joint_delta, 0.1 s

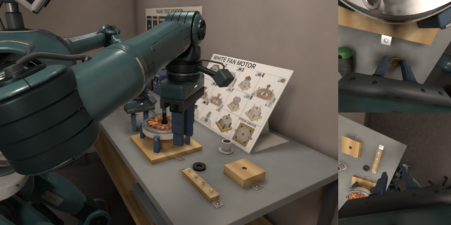R joints 119 75 -101 120 -75 101 -89, 360 -326 201, 1 0 -100, -70 -71 -1, 40. L joints 102 38 -119 121 -92 68 -1, 363 144 15, -1 2 -100, -99 -16 1, 36. Torso joints 324. Base. Camera 182 -770 436, 29 88 -36, 95 -32 0

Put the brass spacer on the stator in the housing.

L499504501499502497495495 B500500500
